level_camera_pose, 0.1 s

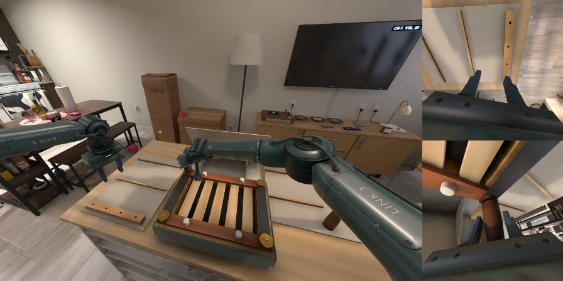R -110 431 507, -34 76 55, -85 0 -53, 45. L -381 391 400, -13 99 7, -50 0 -87, 50. Base. Camera 582, 0 52 86, 100 0 0
R473608377466576555415500447045 L405598350487599507450500413050 B500500500

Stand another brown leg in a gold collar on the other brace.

R473604377466576555415500447050
